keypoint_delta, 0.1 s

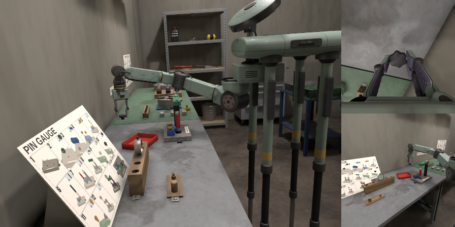R -297 350 1420, -2 100 0, -95 -1 -31, 39. Base. Camera 446, -2 25 97, 100 7 0

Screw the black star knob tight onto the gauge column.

R551469467486499512522501485 B500500500
